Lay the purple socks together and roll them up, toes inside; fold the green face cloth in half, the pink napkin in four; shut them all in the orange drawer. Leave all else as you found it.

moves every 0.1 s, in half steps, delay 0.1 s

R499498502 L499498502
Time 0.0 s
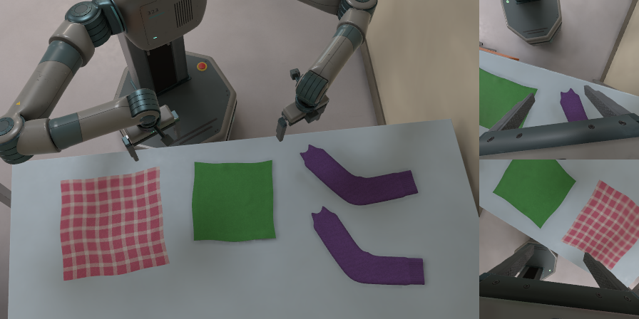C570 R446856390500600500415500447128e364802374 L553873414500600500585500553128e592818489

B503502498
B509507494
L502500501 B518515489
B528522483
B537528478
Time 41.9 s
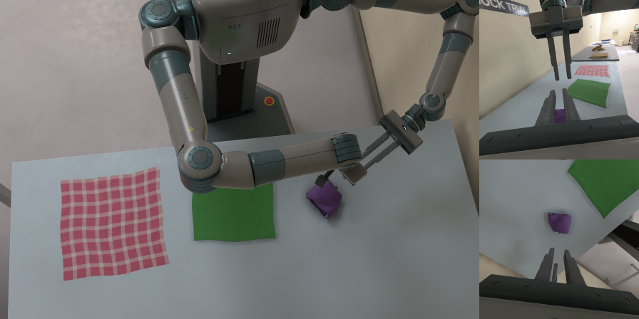C570 R580846370521597515438501579025e481780349 L593849374424526441439500579018e671818494

R497498500
hold
hold
B498497498
B491490494
B482479488
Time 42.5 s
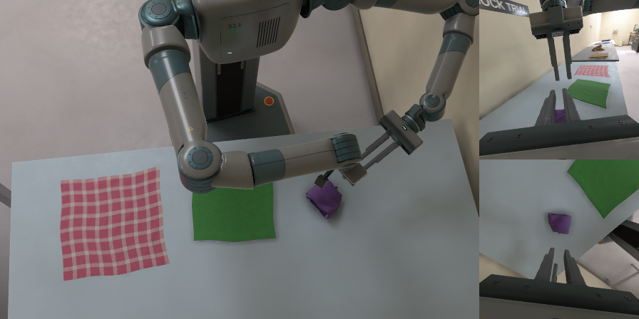C570 R579847369520597515439501579025e481780349 L592849374423526441439500579018e670818494

B473469481
B465460476
B460455472
B458453471
B459454471
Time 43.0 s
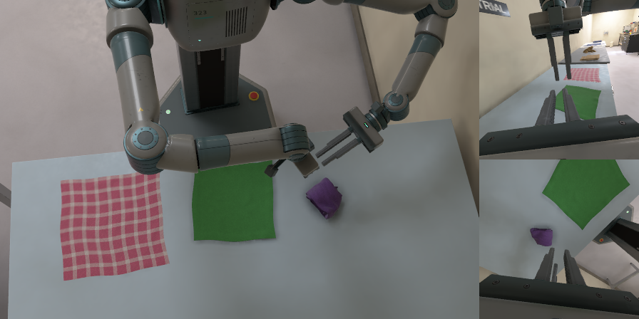C570 R546846375522597513445501584025e450779360 L560848379419526447446500584018e650818492

B462457474
B468464478
B476472483
B485483489
hold
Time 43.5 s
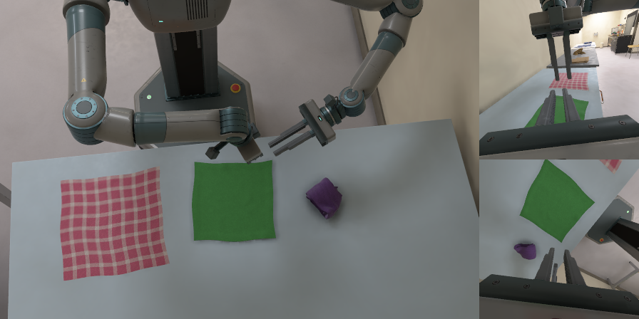C570 R514846383523597511452501588025e416780378 L528848386415526454452501588018e626818491

hold
hold
hold
hold
hold
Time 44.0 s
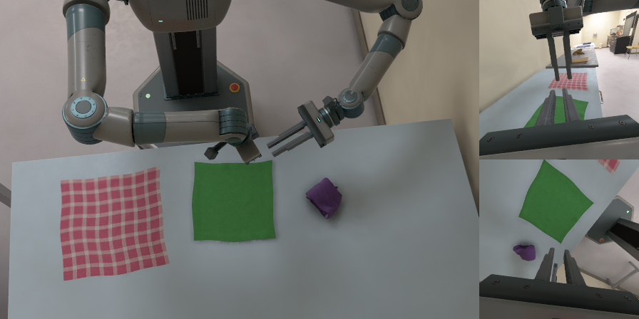C570 R514847383522597511452501588025e413780379 L528849385415525454453500588018e624818491

hold
hold
hold
hold
hold
